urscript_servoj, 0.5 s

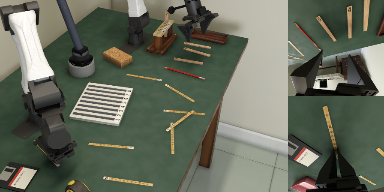R joints -34 -4 134 48 89 -16, 217 -417 812, 3 -1 -100, 30 95 0, 8. L joints 2 -14 120 49 88 -23, 336 303 912, 42 -4 -91, 40 91 14, 75. Camera 837 -940 1626, -40 68 -61, 86 51 1
servoj([-0.5848, -0.0657, 2.3306, 0.8424, 1.5605, -0.2833]) # right
rq_move(227) # right
servoj([0.0314, -0.2375, 2.0888, 0.8602, 1.5393, -0.4081]) # left
rq_move(0) # left

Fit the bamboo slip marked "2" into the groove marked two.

servoj([-0.4084, -0.1091, 2.2007, 0.9991, 1.5615, -0.1857]) # right
rq_move(233) # right
